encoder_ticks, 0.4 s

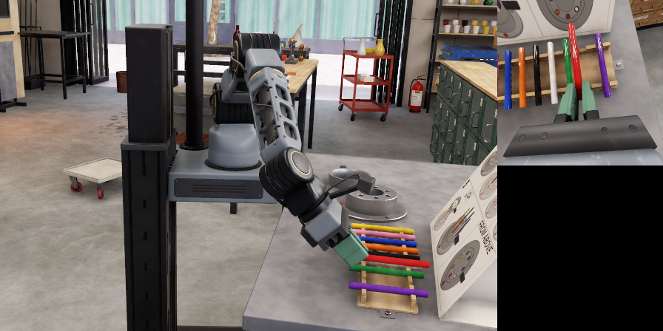R joints 81 55 72 56 51 74, 278 -587 914, 68 -14 -72, -20 -98 1, 11. Torso joints 507. Base. Camera 60 -1481 1330, 3 96 -28, 100 -2 3
2966,2672,2865,2687,2626,2891,11,507,0,0,2048

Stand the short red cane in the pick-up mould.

2884,2509,3017,2521,2574,2986,0,507,0,0,2048
